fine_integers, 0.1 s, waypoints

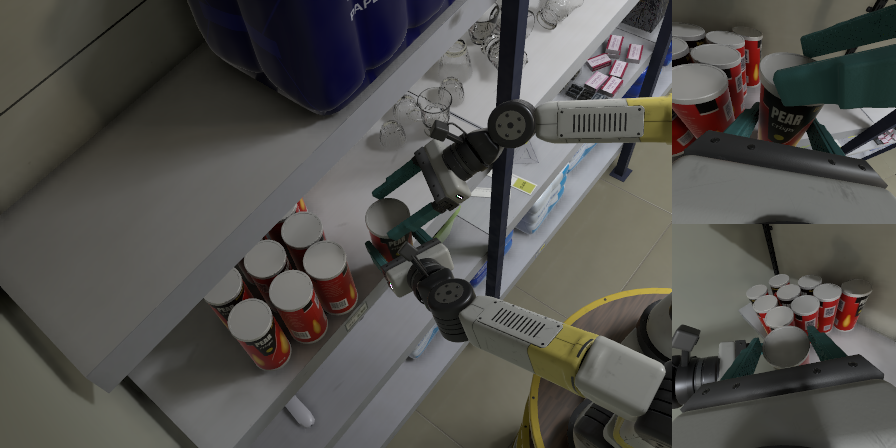R 573 152 231, 47 71 -53, 84 -55 1, 79. L 577 153 138, 82 -34 -46, -38 -93 0, 75. Camera 104 576 1199, 46 -30 -84, -74 -65 -17
57288,15213,23137,-21109,-11513,-11845,7911,57739,15297,13840,24745,-4823,15081,7457

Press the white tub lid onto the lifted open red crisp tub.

57319,15268,22461,-21203,-11571,-11697,7311,57744,15340,14119,24653,-4944,15105,6857
